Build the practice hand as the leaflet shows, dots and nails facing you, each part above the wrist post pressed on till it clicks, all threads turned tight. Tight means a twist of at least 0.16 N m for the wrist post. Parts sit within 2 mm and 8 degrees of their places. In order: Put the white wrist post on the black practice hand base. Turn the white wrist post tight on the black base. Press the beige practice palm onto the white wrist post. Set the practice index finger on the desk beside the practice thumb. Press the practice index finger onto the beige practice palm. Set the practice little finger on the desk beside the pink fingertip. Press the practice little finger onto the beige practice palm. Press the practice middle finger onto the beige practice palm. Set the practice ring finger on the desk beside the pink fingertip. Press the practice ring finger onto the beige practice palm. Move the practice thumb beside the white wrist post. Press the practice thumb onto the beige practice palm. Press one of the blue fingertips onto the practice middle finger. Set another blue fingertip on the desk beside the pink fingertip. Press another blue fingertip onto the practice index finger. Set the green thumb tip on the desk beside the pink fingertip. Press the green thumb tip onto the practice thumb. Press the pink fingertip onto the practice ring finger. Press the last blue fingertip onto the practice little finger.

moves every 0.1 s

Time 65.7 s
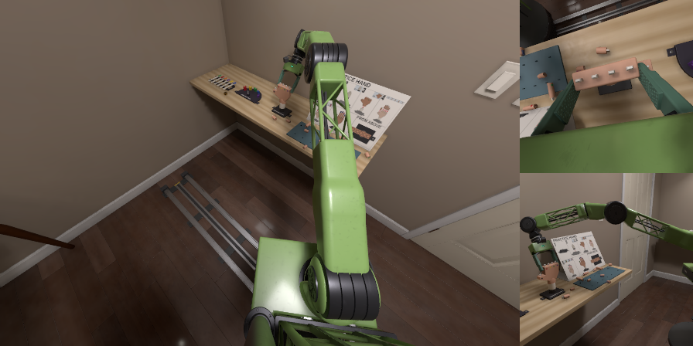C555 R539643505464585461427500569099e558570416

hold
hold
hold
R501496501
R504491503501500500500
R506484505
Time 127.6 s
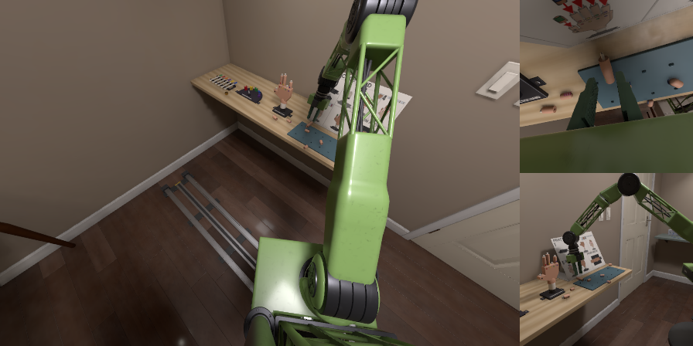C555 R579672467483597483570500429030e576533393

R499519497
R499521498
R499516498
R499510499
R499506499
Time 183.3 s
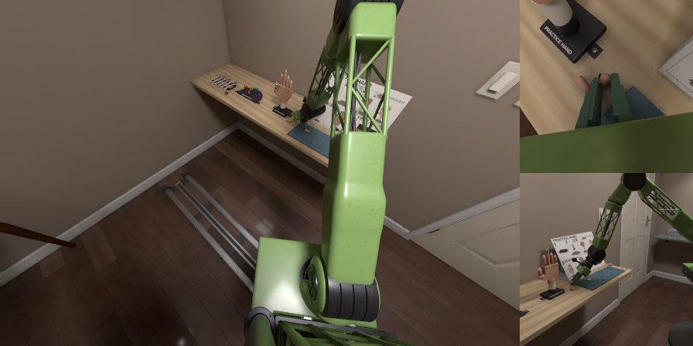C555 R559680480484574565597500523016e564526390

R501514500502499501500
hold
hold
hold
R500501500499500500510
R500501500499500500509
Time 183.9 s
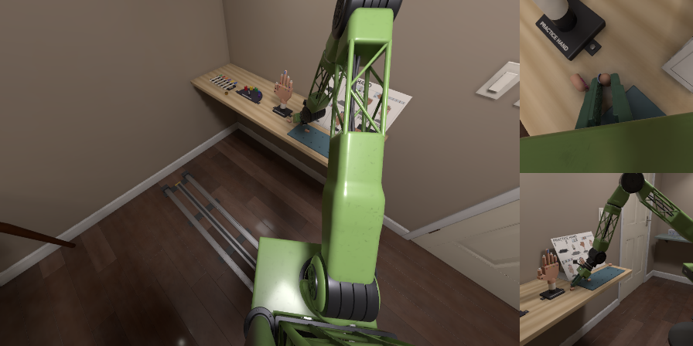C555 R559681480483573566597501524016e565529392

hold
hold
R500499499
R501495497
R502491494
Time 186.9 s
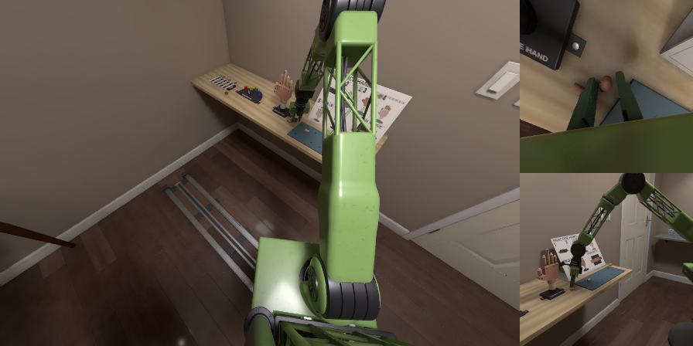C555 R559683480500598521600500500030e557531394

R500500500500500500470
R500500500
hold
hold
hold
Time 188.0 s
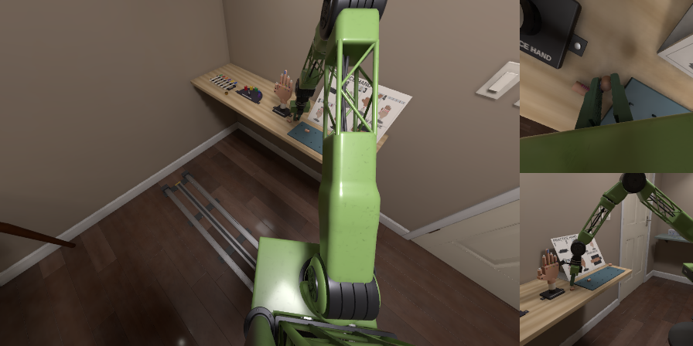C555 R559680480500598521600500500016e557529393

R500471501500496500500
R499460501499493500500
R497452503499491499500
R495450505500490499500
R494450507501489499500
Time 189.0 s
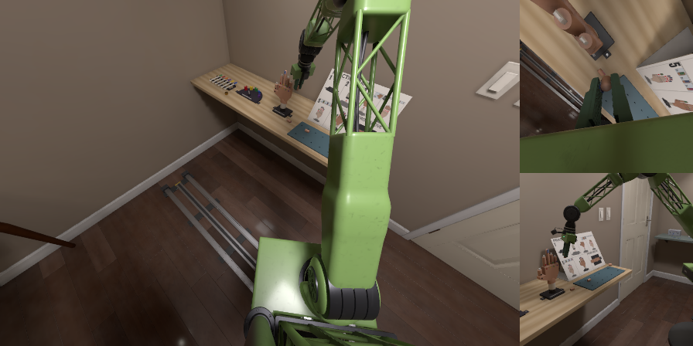C555 R553631488495597522594497535016e555509375

R483457521502487500500
R480461525503486500500
R477465528503486500500
R473475532503486500500
R472488534502486500500
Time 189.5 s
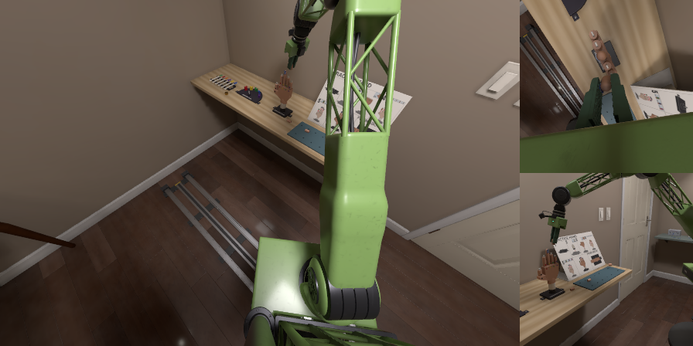C555 R541611502490597524581494558016e550512378

R476508530499487500500
R482526522497488500500
R490531512496491500500
R496523504496494500500
R500512501
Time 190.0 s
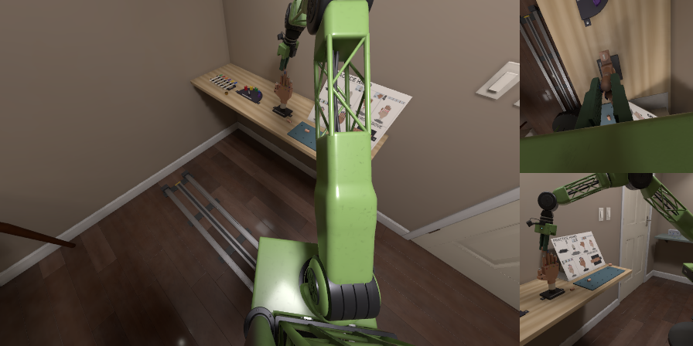C555 R533620511486598517569497572016e547526390

hold
R500500499
hold
hold
R500502500
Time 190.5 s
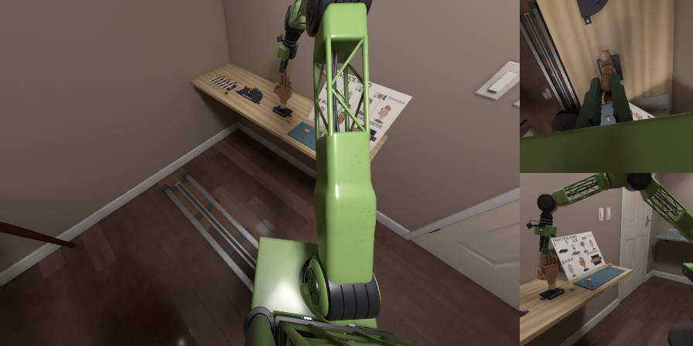C555 R533622511486598516568498573016e547527391

R500504499
R500506499
R500505499
R500505500
R500505500
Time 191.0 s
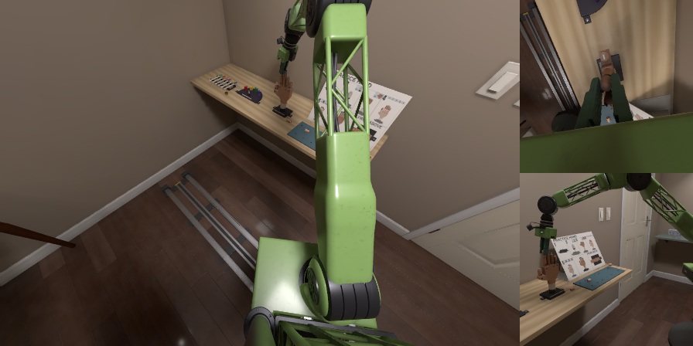C555 R533624511486598516568498573016e547527391

R500505500
R500506500
R500507500
R500508500
R500510500
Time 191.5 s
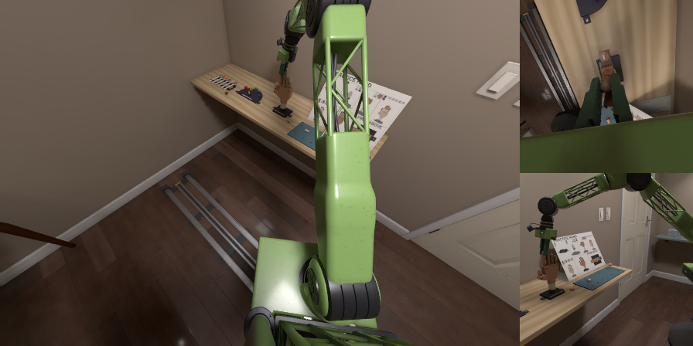C555 R533626511486598516568498573016e547528392

R500511500
R500509500
R500500500
hold
hold
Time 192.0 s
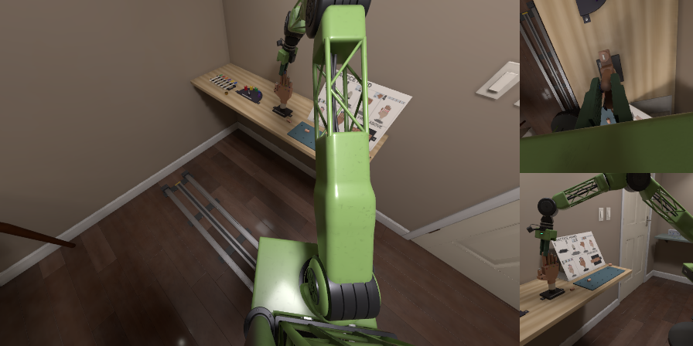C555 R533626511486598516568498573016e547528392

hold
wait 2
R500501500500500500510
R500501500500500500508
hold
hold
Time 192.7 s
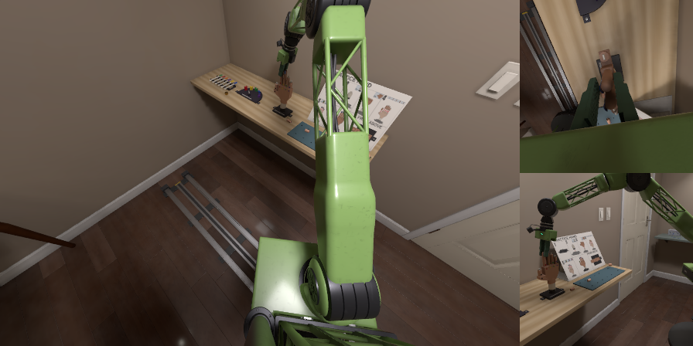C555 R533627511486598516568498573024e547528392

R501496499
R501490499
R502482498500501501500
R503476497500503503500
R505473494500506506500
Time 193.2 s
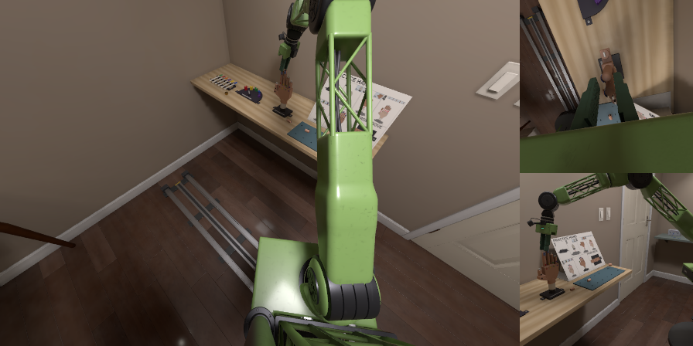C555 R534618510483597516571500571024e548525389

R506474491500510509500
R508477487499512512508
R511481483497513513500
R513486481496513513500
R513490479495513512500
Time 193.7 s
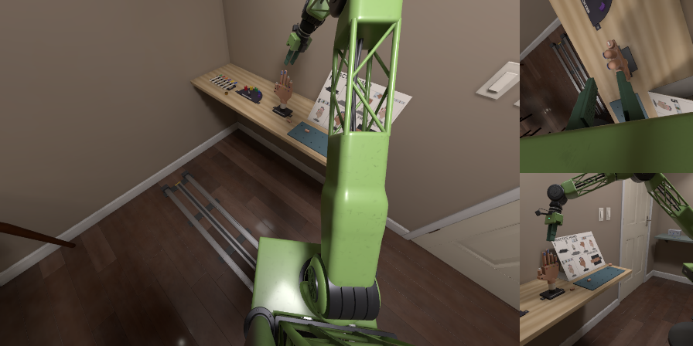C555 R539608502467592519583520552032e556515381

R514493478494514512500
R514496478494513512500
R514498478494513512500
R514499478494513511500
R514501478493513511500
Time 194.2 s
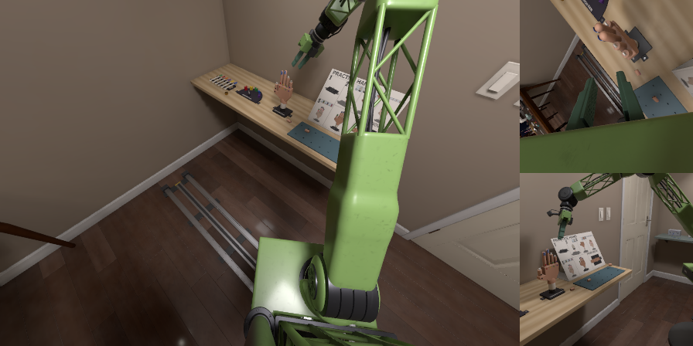C555 R546606491453586519587541529032e565507372

R513501478493513511500
R513502479493514511500
R513503479493514511500
R513504480493513511500
R513505480492513511500
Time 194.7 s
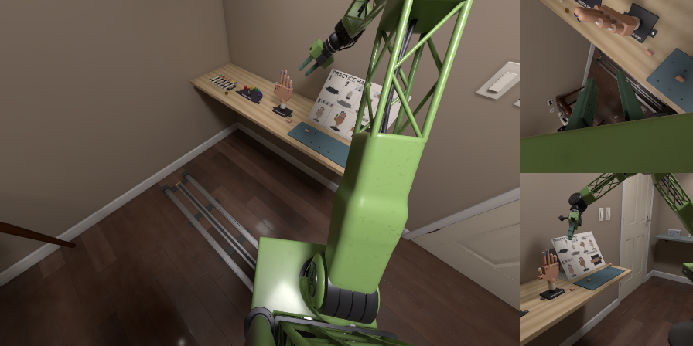C555 R554608478440577523578562498032e573502366

R513506480492513511500
R512506480492513511500
R512506481493513510500
R512507482493513510500
R512508481492513510500
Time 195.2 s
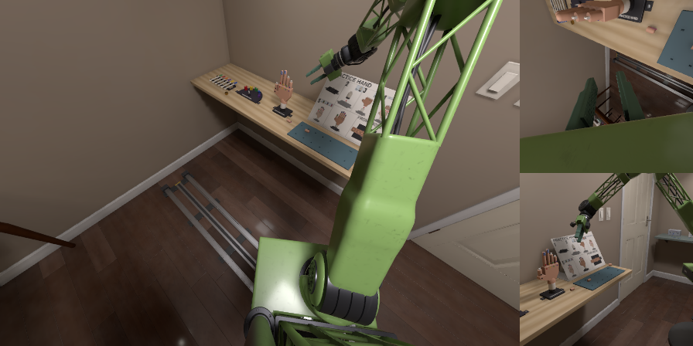C555 R561611467432567529561574470032e580499361

R512509481492514510500
R512509482492514510500
R512509482492513510500
R511510484492512509500
R509509485493511508500
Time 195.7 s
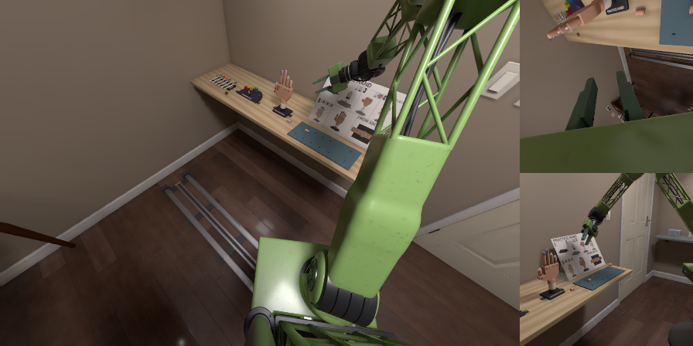C555 R567617458429560537536576447032e586498357

R506506489495508506500
R503503495498504503500
hold
hold
hold
B500500496
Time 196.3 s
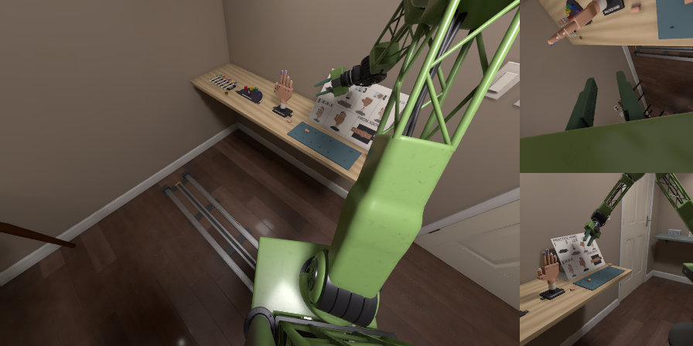C555 R568618456428558539530576443032e588497356

B500500485
B500500468
B500500452
B500500441
B500500436
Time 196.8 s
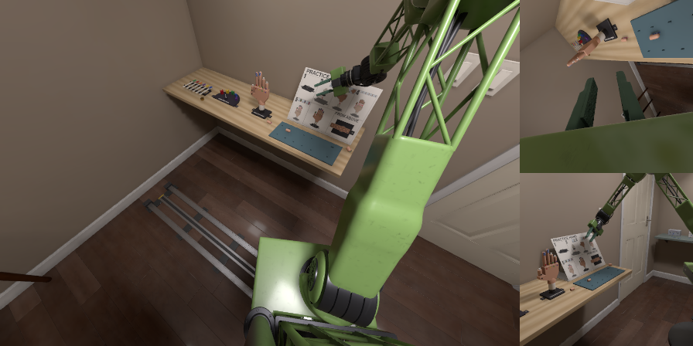C555 R568618456428558539530576443032e585497357

B500500437
B500500445
B500500457
B500500473
hold
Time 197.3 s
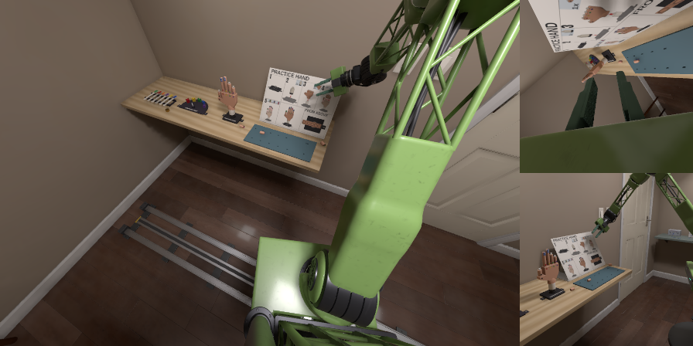C555 R568618456428558539530576443032e587497356

hold
hold
hold
hold
R501495499500502501500
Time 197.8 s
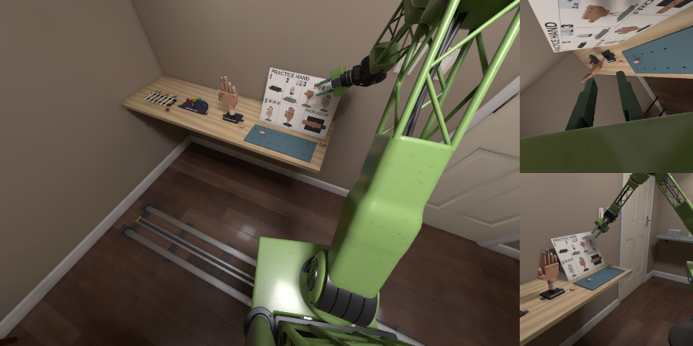C555 R568618456428558540529576442032e588497356

R503490498500505503500
R505484496499508505500
R507480495499510507500
R509478490498513508500
R512480484497514509500
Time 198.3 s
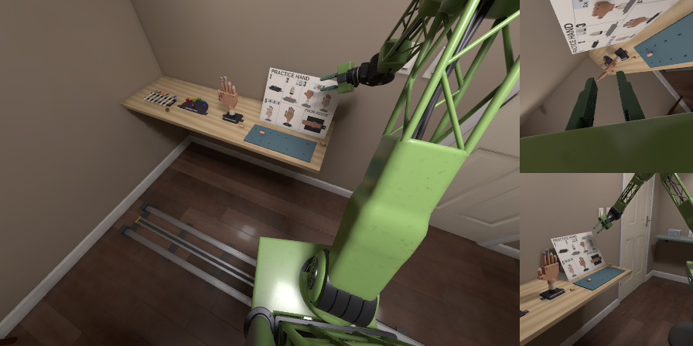C555 R572608452431550552509577437032e588492348

R514488480495515510500
R515498480494515511500
R514506480493514511500
R514511481493513510500
R512515482493513510500
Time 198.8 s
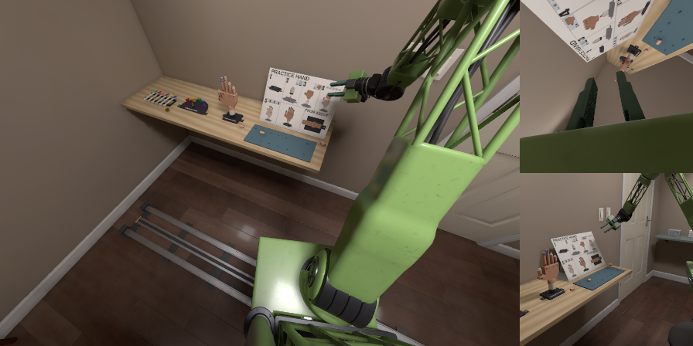C555 R580609441437544564476568430032e591487340

R511518483492513511500
R510520484491513511500
R510521485492513510500
R509522486492513510500
R509524487491513510500
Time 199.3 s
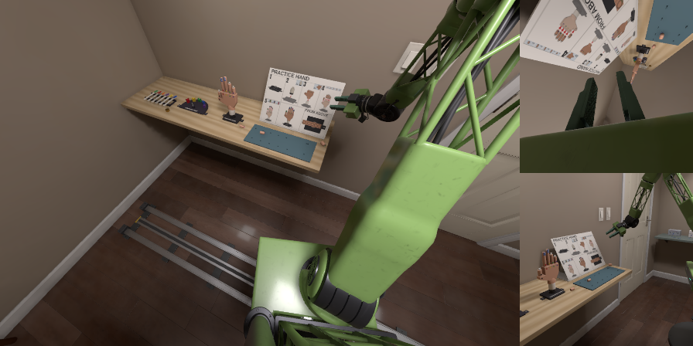C555 R585621433445543572447549431032e596490341

R508525488491513510500
R508525489491513509500
R508527490491514509500
R507528489491514509500
R507529490491514509500
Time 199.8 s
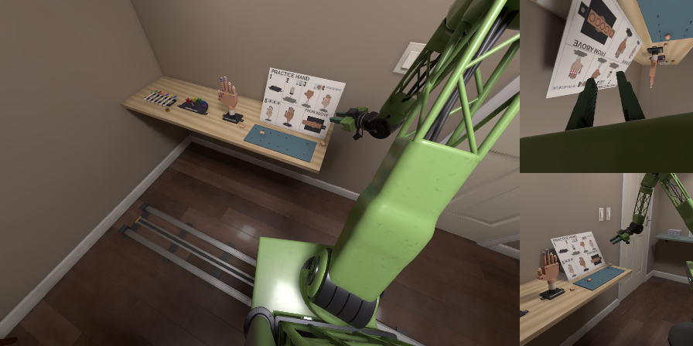C555 R589635427457546577423526442032e601495347

R506529491491514509500
R506531492491514509500
R506532493491514509500
R505534494491514508500
R504536496491513507500
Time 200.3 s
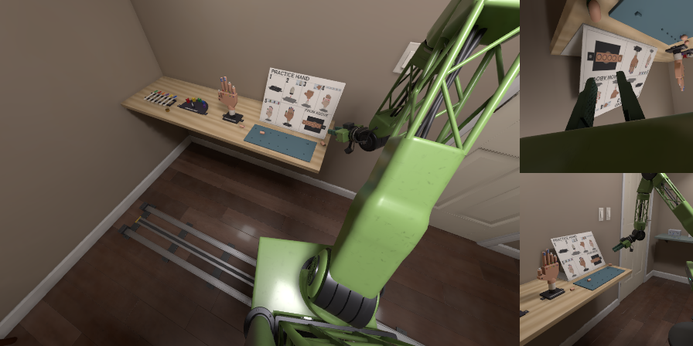C555 R592653423469553579408503462032e604503357

R503542497491510506500
R502546500492506505500
R500538504495502503500
R498526505497500501500
R498513503
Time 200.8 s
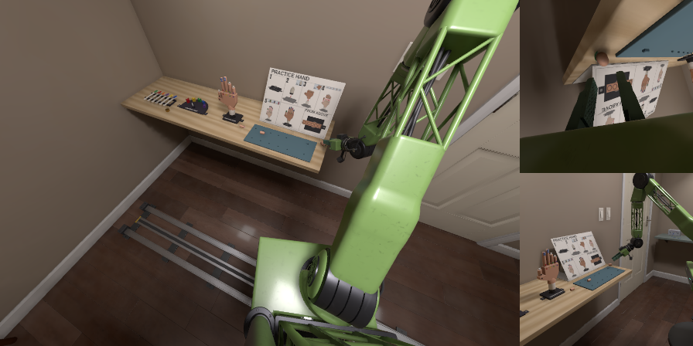C555 R592672424471559575405493469032e609518371

hold
hold
hold
R499504505504500504500
R498508509508501507500
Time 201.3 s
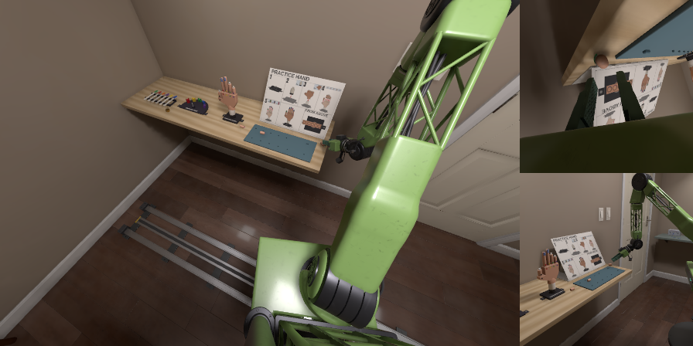C555 R592673425469555578405491469032e610521373

R498512510509501508500
R497510509509501508500
R498510509506501505500
R497510507
R497506504
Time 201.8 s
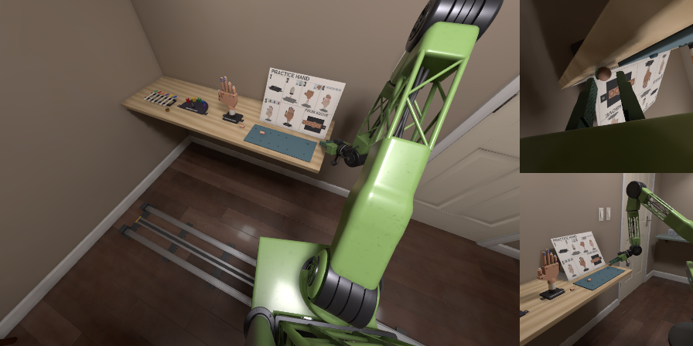C555 R591678430466544583406486469032e615535382

R499505503
hold
hold
R500500500500500500468
hold
hold
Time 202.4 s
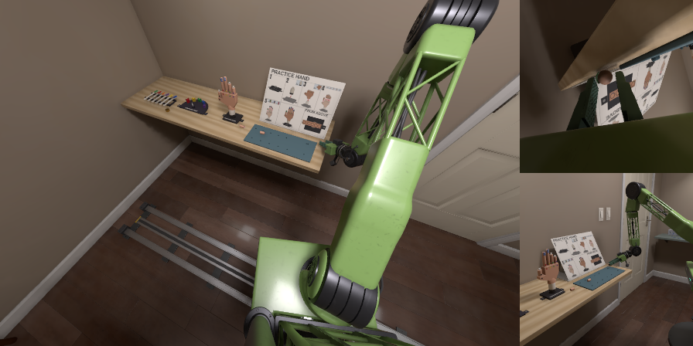C555 R590679430466544583406486469025e615536383

hold
hold
hold
hold
hold
